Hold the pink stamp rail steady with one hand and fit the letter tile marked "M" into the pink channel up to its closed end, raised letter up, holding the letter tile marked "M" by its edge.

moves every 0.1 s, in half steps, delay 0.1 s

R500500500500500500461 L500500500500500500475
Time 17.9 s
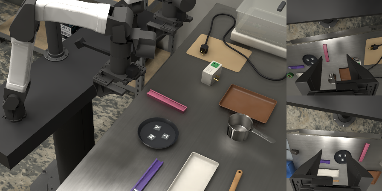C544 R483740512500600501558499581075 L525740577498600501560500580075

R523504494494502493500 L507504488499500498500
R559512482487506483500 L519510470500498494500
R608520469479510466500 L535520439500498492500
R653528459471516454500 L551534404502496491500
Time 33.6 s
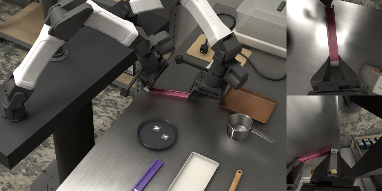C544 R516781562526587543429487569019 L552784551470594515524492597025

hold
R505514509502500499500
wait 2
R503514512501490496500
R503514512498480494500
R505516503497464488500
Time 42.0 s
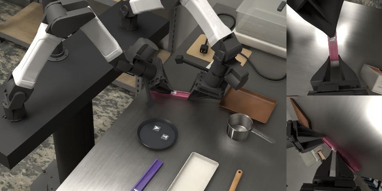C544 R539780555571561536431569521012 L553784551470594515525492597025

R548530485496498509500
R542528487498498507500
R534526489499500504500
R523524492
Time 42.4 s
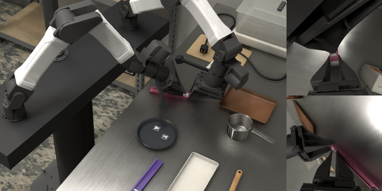C544 R548780553572560535431570521012 L553784551471594515525492597025

R514524492499500504500
R512522493
hold
hold
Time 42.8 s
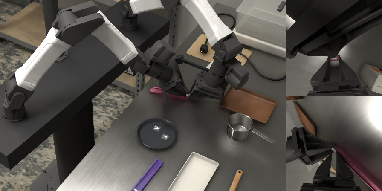C544 R549780553571561535430569521012 L553784551471594515525492597025

R484512502503500510500
R456506508503498518500
R422506509504498532500
R385506504506496544500 L493520506505500503520
R349500487507496558500
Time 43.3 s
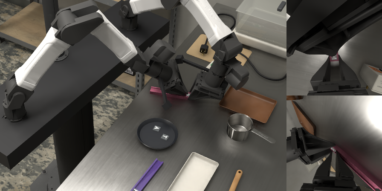C544 R545780554567565536426564521012 L553784551470594515525492597038

R333486472507494564518 L495516505504500501512
R346456460508492560500 L504496499502500493500
R371428452510492551534 L512472497500500484500
R407412440510494537500 L518448499497500474500
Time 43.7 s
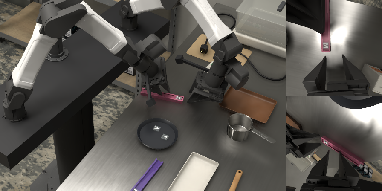C544 R527775550549577540413545520050 L553785551471595514524493597050

R442410437508498523500 L524420506495500466500
R484414448508500506500 L525394516492500463500
R517420464506500492500 L526382526490498463500
R528436480505500486500 L513396534493500473500
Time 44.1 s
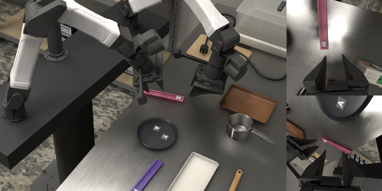C544 R522764540544580542410537524050 L555774553484598512524492597050

L502422537496502485500
L496452530498502492500
hold
hold
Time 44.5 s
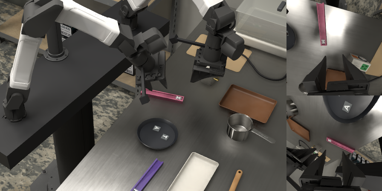C544 R523762539546578542411539524050 L555765557490599510523493597050

hold
R539464506499506473462 L491498496501500504500
R565462511498516455500 L478510481503498510500
R581478526497522441500 L462526467505500517500
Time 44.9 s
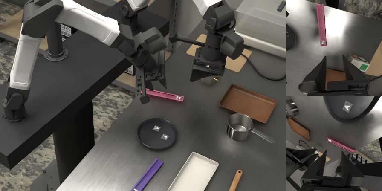C544 R526761539550576541413543525024 L554766557488599511524492597050

R577506541496526439500 L453544455506502521500
R565530555496522445500 L445566449507506525500
R556546555495516452500 L443576451507508525494
R553558544492512463500 L458576460506508521500
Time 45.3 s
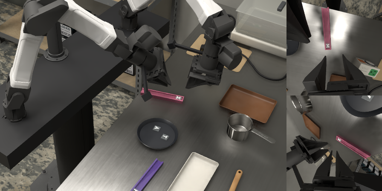C544 R533764547569563535428563529012 L548772551480597515528491596044

R547556529490508472500 L473570468503510518500
R542548516490506480500 L486560479502508514500
R533540506492504486500 L492552486501508510500
R522536498494502493500 L497542490
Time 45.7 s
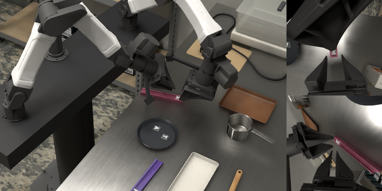C544 R537774551574559531433569528012 L545781548474595518531491595044

R513532494494500500500 L498534492
R509522495 L498528494499502504500
R510512497 L500520492499502502500
hold
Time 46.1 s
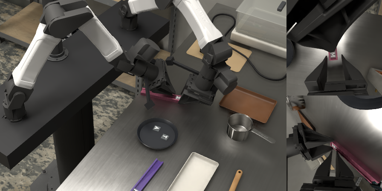C544 R537778550574561530433569527012 L545784548473594519532490594044

hold
L498512494499502502476
hold
hold
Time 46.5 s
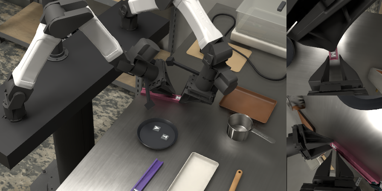C544 R537778550574561530433569526012 L546784548473595519532491594025

L497514497
hold
R513506503 L497516497501502502493
R516510506 L495518497501502504504
R518516506499500498500
R521522501500498500500
R519524495501498502500
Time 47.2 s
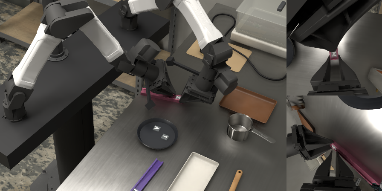C544 R538779551574561530432569526012 L546784548473595519532491594025

R519524493499498504500
R521520492
R522518490
R520516490
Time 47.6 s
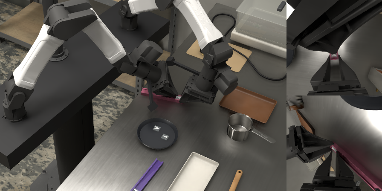C544 R540780550574561530432569527012 L546784547473595519533491594025

R516516490497500505500
R514516490
R514516490498500501500
hold
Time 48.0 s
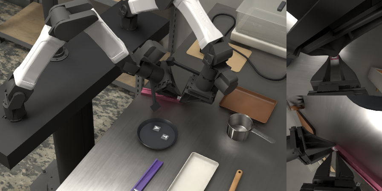C544 R542780550573561530432568526012 L546784547473595518532491594025

R512516491
R512512491
R515488494500500494500
R515466496502500491500
R503468495501502496500
R488478495500502500500
R472482497499504504500
R449488501501502512500
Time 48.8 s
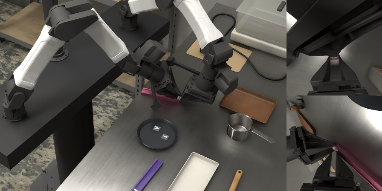C544 R541779550573561530432568527012 L546784547473595518532491594025

R408502504504500530500
R368510502505496550500
R334498493509492564500
R320476476513490571523
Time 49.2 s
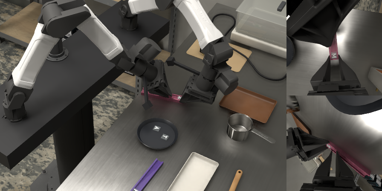C544 R529779550563571532422557526012 L546784547473595518532491594025

R342442458515490564500
R382412445518492551536
R447402433514498523500
R502400437510504499500
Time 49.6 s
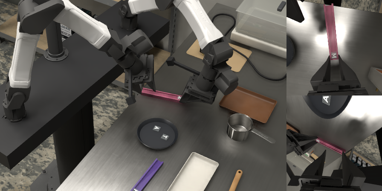C544 R513768542546581538411537528050 L546784547473595518532491594025

R525420460507502488500
R523446484
R512468497
hold
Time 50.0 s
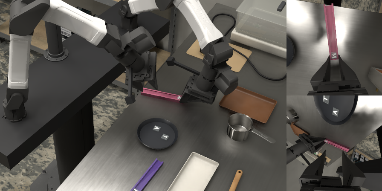C544 R516761536550578538414539532050 L546784547473595518532491594025

R503480503501496496500 L493518498501502504525
hold
hold
L493516498
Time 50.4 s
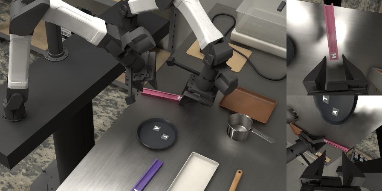C544 R515761536549578539413539531050 L546784548473594519532491594050

L495512497501500502500
L502492493498500494500
L510468491496500486500
L513444494494500477500
L518416497492500469500
L520388507488500464500
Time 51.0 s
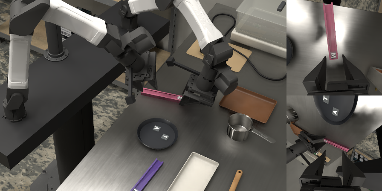C544 R515761536549578539413539531050 L547781548478596518532490594050

L521378517486498464500
L516392529488500472500
L506418538493500483500
L503452532
